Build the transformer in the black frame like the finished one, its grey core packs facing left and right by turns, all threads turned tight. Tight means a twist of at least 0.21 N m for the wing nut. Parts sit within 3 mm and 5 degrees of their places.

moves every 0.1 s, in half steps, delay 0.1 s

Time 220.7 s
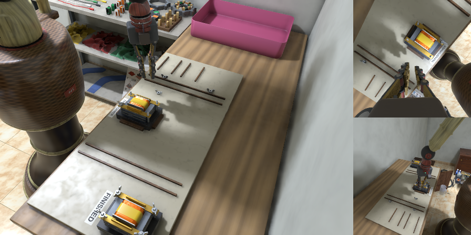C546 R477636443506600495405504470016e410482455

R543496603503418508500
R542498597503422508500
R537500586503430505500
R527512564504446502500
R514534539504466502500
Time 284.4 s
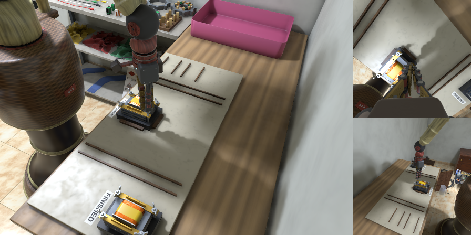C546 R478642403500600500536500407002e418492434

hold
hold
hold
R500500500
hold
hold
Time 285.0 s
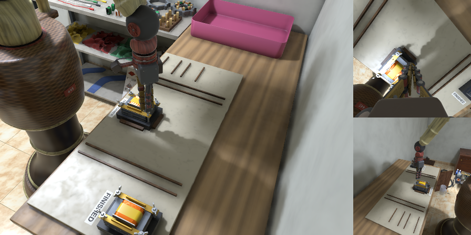C546 R478642403500600500536500407002e419492434

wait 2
R499500503
hold
R497500502
hold
R496500501
R497500499
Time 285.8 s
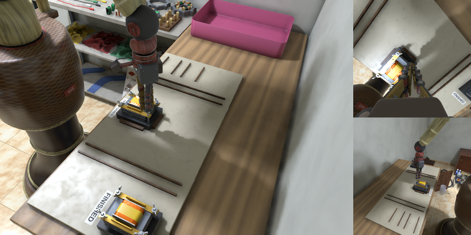C546 R478642403500600500536500407002e419492434

hold
R499498498
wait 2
R500498500
hold
R498500501
hold
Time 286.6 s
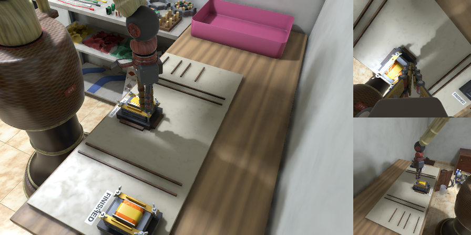C546 R478642403500600500536500407002e419492434

hold
hold
R498500501
R498504501
R498506501
R499504498
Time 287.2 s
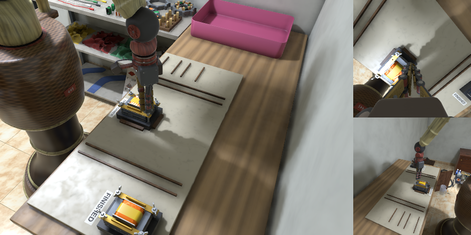C546 R478644403500600500536500407002e419493434

hold
R500498500
hold
hold
R500498500500514500500
R500498500500532500500
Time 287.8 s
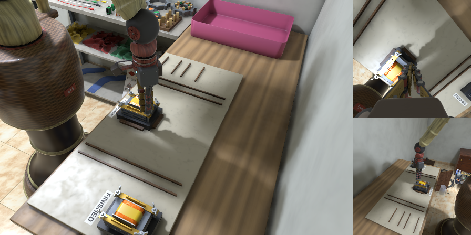C546 R478644403500600500535500406002e420493433

R500498500502558499500
R500498500502578499500
R500498500500582500500
R500498500500574500500
R499498498500554500500
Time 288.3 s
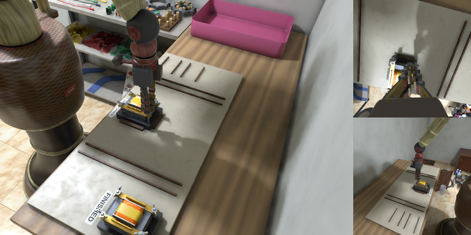C546 R478644403500600500476500403002e420493433

R499498498502532499510
R499498498500516500508
hold
hold
hold
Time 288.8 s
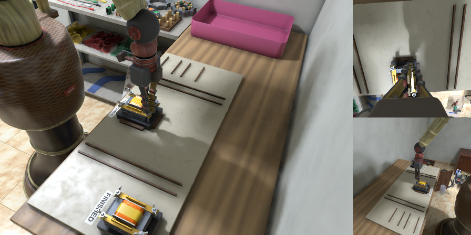C546 R478644403500600500456500410006e420493433

hold
R497494499502500499531
R496486501
R496480501500496500500
R497482502500484500500
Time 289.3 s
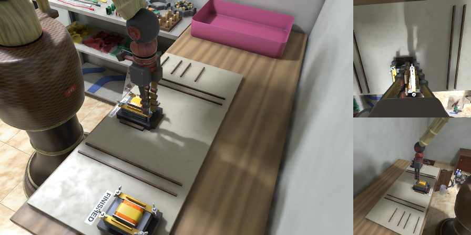C546 R478643403500600501456501410015e419493433

R499490503501468502500
R499494506503444505500
R501496509504424507500
R500496510506412506500
R498494511509406503500
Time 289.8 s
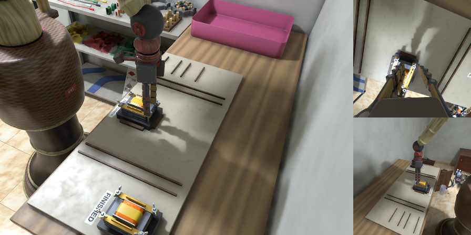C546 R479641405496600502503503400045e420492434

R499494513511404502500
R500494510511406502500
R498496508511420502500
R500496507508436502500
R499496506506456501500
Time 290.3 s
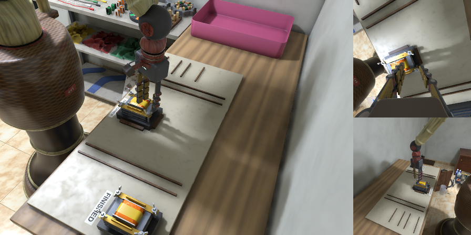C546 R479641407489599507574512434045e422494434

R498498504504472499500
R498504501
R495512496
R487508480500500500500
R476502465
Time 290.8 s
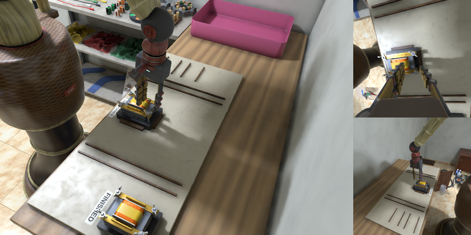C546 R479643408488599507585514449045e424495433

R466496465
R459496472
R460496491
R465498509
R480498521
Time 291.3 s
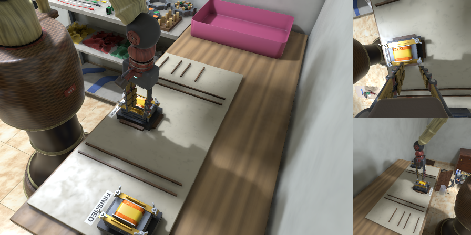C546 R471643402489599507585514449046e420494430

R495496525
R501488516
R502480506
R500484500
hold
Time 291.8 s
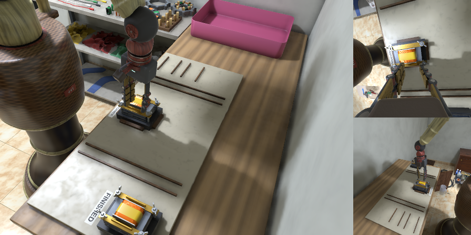C546 R470641405488599507585514449045e418492433

hold
hold
R518496505
R536494510
R543496514
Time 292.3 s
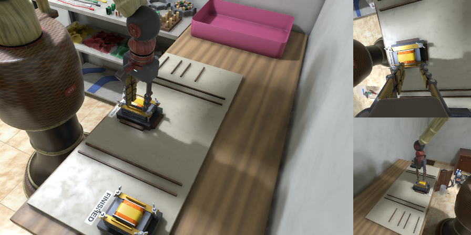C546 R472640406488599507585514449045e419492433

R538502513
R524508508
R504512499
R486508483
R475500466
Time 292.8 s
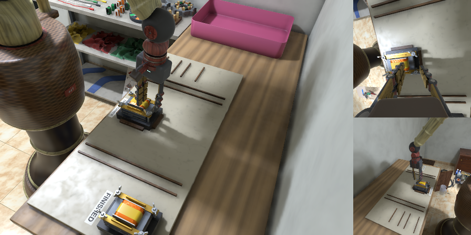C546 R479643408488599507585514449045e424495433

R465496463
R460496469
R460496491
R466496511
R481496522
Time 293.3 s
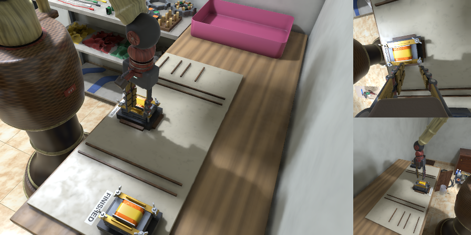C546 R471643402489599508585513449046e420494430

R494496523
R500490514
R504482507
R519482507
R534490508
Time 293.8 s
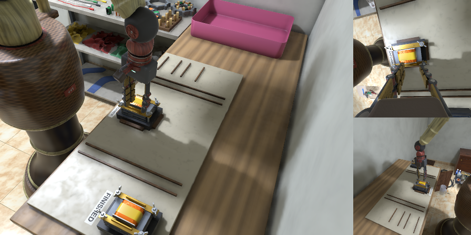C546 R470641406488599507585514449045e418492433

R542500512
R541502514
R524506508
R504510499
R485508481
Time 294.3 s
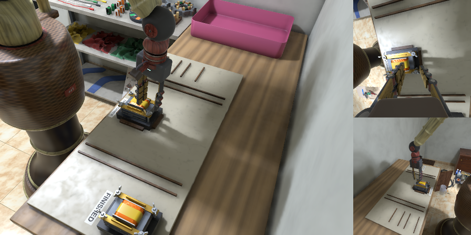C546 R479642408488599507585514449045e424495434

R475500466
R465496463
R459496472
R460498491
R466498511
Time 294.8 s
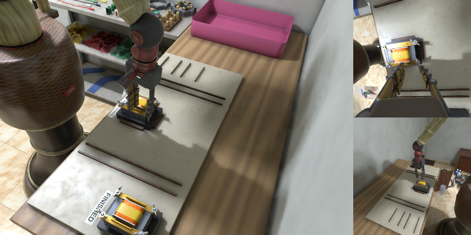C546 R472643401489599508585514449045e421494430

R483498521
R494496523
R500488514
R504482507
R519484507
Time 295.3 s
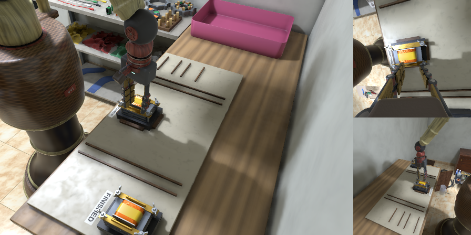C546 R469642405488599507585514449045e419492432

R533492509
R542498512
R539502512
R524506508
R506510501
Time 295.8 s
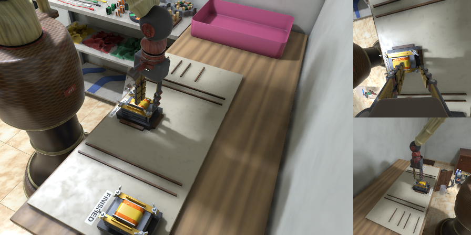C546 R479641408488599507585514449045e423494434

R486508483
R474500465
R465496463
R461496471
R460498491
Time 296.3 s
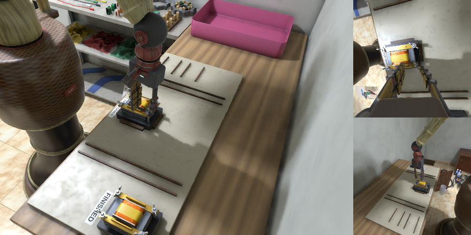C546 R474643402488599508585514449045e422495431

R465498509
R481498522
R495496525
R501488516
R501482504
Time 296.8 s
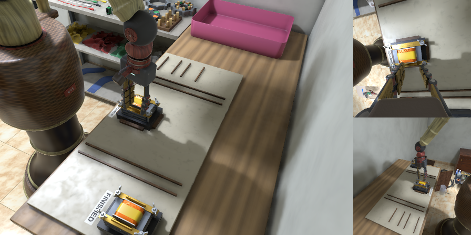C546 R469643405488599507585514449045e419493432

R500484500
R497492499
hold
hold
R518496505
R536496510
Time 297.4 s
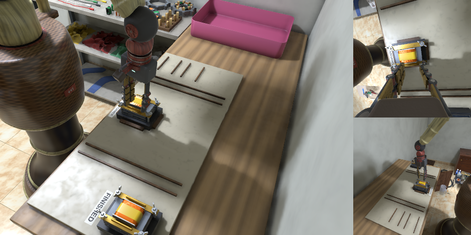C546 R469641405488599507585514449045e418492433

R545498513
R539502512
R524506508
R504510499
R486508483
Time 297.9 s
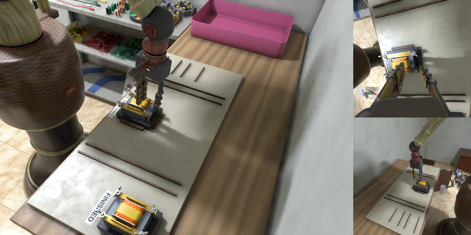C546 R479642408488599507585514449045e424495433

R475500466
R465496463
R458496470
R460498491
R466498511
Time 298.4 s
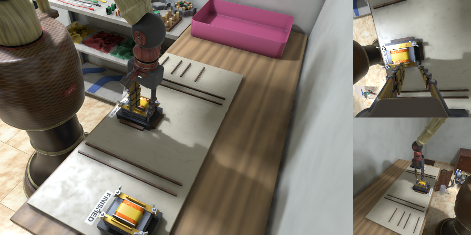C546 R473643401489599508585514449045e421495430

R481498522
R495496525
R501488516
R503482505
R518484505
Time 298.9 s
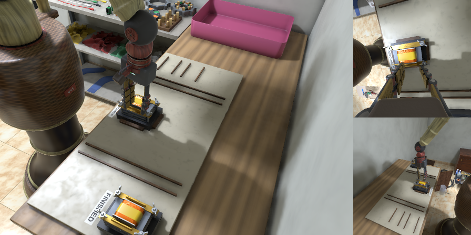C546 R469643405488599507585514449045e419493432

R533492509
R544498511
R542500512
R526506509
R503512501
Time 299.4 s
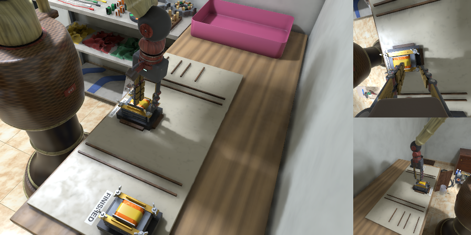C546 R478641408488599507585514449045e423494433

R483508482
R474500465
R467496462
R461496471
R461496492
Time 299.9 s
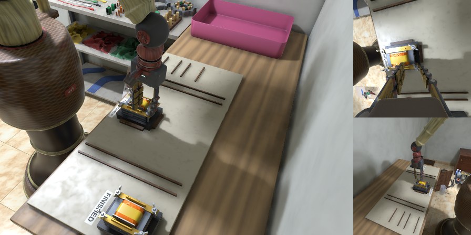C546 R475643403488599507585514449045e422495430

R466498511
R480498521
R492496524
R501488516
R504482507
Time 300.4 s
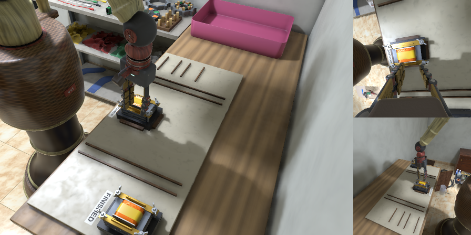C546 R469643405488599507585514449045e419493432

R518484505
R533492509
R541498514
R534502515
R519506511
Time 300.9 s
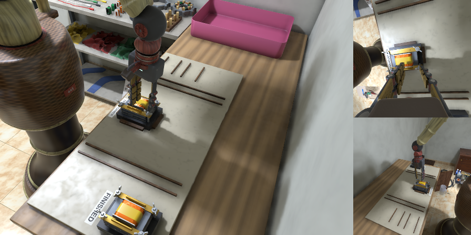C546 R476641407488599507585514449045e422494433

R504510502
R486508483
R478500467
R483488471
R493480483
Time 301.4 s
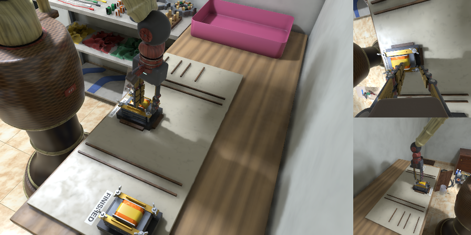C546 R476643406488599507585514449045e423495432

R499484496
hold
R498498501
hold
R497496499500498500479
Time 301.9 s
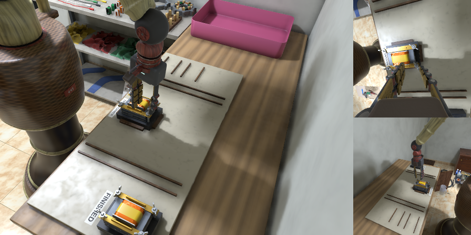C546 R476641404488599507585514449045e422494431

R500498500499490496500
R504500502498480489500
R506500506495470486500
R509500506493462483500
R506502506494468487500
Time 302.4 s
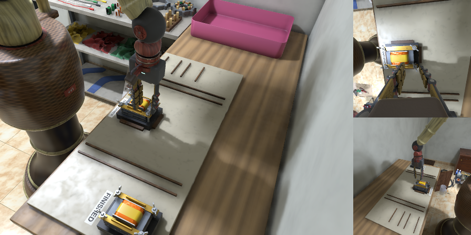C546 R477642404493600504592508461039e420493433

R502500503494478492500
R502498499
hold
hold
hold
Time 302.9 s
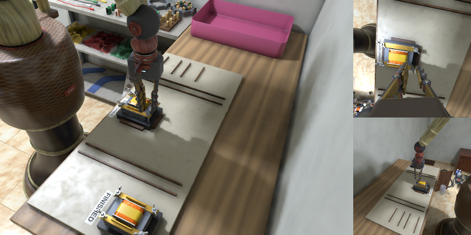C546 R479642405500600500597500478024e419492435

hold
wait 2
R498502501502500499492
R498506501
R497508499
R497506499
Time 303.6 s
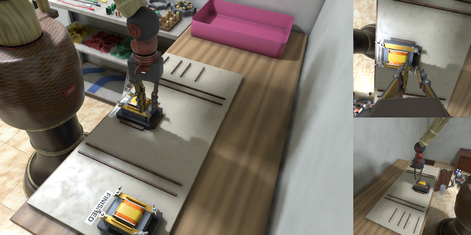C546 R479644405500600501597500478024e419492434

hold
hold
R498498501500500500491
hold
hold
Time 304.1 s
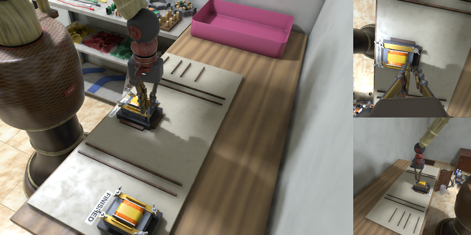C546 R479645405500600501597500478010e420493434

R499496498
hold
R499498498
R499502498
hold
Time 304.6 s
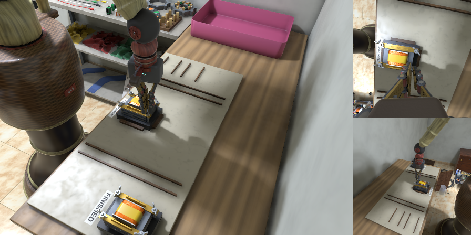C546 R478645405500600501597500478004e420493434

hold
hold
hold
R497498499500504500500
R497498499500506500500
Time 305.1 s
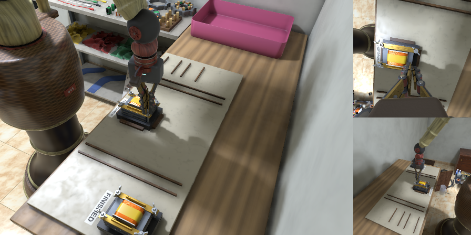C546 R479645405500600501597500477003e420493434

R497496499500506500500
R497496499499510498500
R497496499500516500500
R497496499500526500500
R499498498500536500500
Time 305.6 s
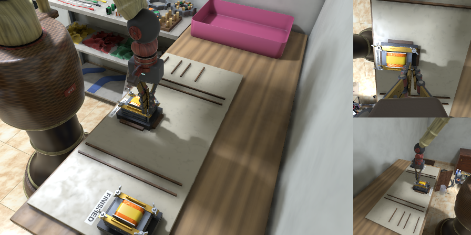C546 R479645405500600500594500467003e420493434

R499498498500544500500
R501498497500550500500
R501498497500546500500
R499498498502544499500
R499498496502560499500
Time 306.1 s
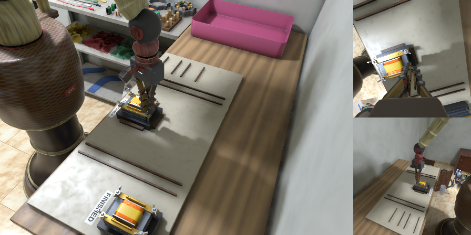C546 R479645405500600500573500432003e420494434

R499498496500584500500
R498498494500598500500
R497498492500604500500
R496498493502608499500
R496498493502608499500
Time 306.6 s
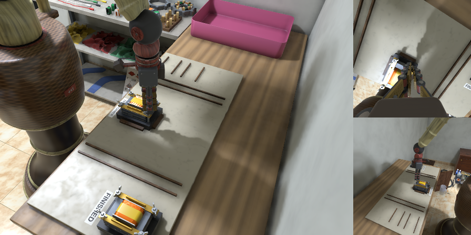C546 R480645404500600500499500400003e421494433

R493498493501606502500
R491498494501604502500
R492498496500592500500
R491498497500576500500
R492498498500554500500
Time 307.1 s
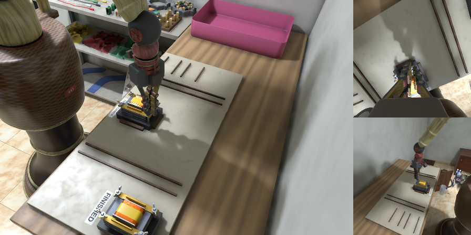C546 R480645402500600500420500440003e420494433

R494498499500534500500
R496498501500516500500
hold
hold
R496498501501498502506
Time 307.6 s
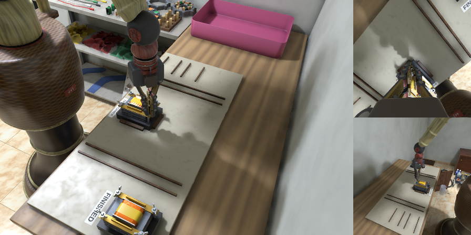C546 R479645402501600500409500459003e420494433

hold
R496498501500500500500
hold
hold
hold
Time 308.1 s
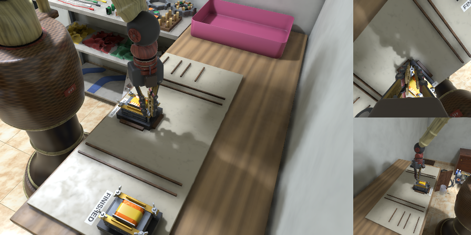C546 R479645402500600500409500459012e420494433

hold
R496496505
R491496511
R490496514
R492496513
